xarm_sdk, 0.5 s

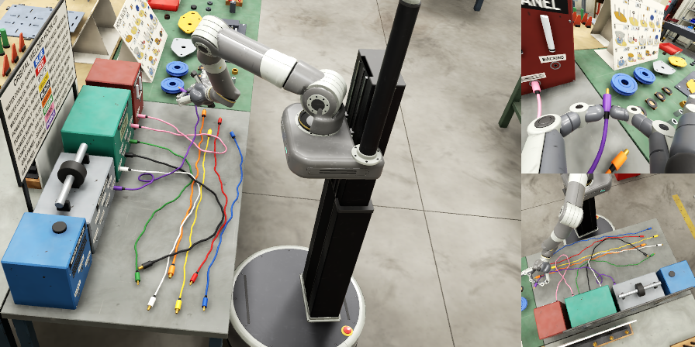R 475 -555 111, 55 -69 -47, -70 -69 19, 7, tips 0 -18 157, 30 126 156, 0 12 160, -30 126 155. Base. Camera 465 1417 1490, -13 -73 -67, -99 8 9
arm.set_servo_cartesian([474.9, -555.1, 111.0, 157.6, -59.2, -25.9])
arm.set_gripper_position(41)
arm.move_thumb(0.0, -18.4, 157.3)
arm.move_index(30.3, 126.1, 155.7)
arm.move_middle(0.0, 12.3, 160.4)
arm.move_ring(-30.3, 126.3, 154.9)
base.move(0.0, 0.0, 0.0)

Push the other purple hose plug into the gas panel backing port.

arm.set_servo_cartesian([523.9, -545.4, 105.3, 165.4, -48.1, -13.6])
arm.set_gripper_position(0)
arm.move_thumb(0.0, -1.7, 147.1)
arm.move_index(30.3, 126.2, 155.8)
arm.move_middle(0.0, -15.5, 141.1)
